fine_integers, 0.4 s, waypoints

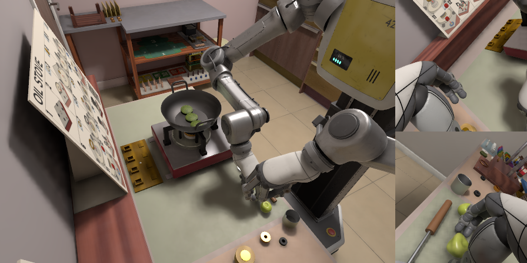R 444 38 20, 0 0 -100, 0 100 0, 46, tips 14 20 134, 26 82 135, 7 82 135, -11 44 71. L 510 150 203, 0 0 -100, -93 36 -1, 54, tips 13 -16 134, 25 -86 136, 7 -86 136, -11 -44 71. Base. Camera 799 350 699, -32 -64 -69, -90 44 1
44437,3843,1963,-13,-31387,71,4554,1355,1992,13396,2552,8164,13530,670,8168,13546,-1072,4370,7125,50970,15033,20263,-17760,25901,-100,5444,1286,-1570,13404,2544,-8627,13571,652,-8641,13579,-1102,-4378,7091,0,0,0

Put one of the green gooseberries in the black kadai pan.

44473,3806,1976,-206,-31399,53,3083,1512,2741,13399,2552,7284,13531,668,7284,13546,-1072,4389,7112,50975,15025,20264,-17761,25901,-106,5403,1299,-1566,13406,2543,-8645,13572,745,-8657,13573,-1101,-4359,7055,-16,5,2
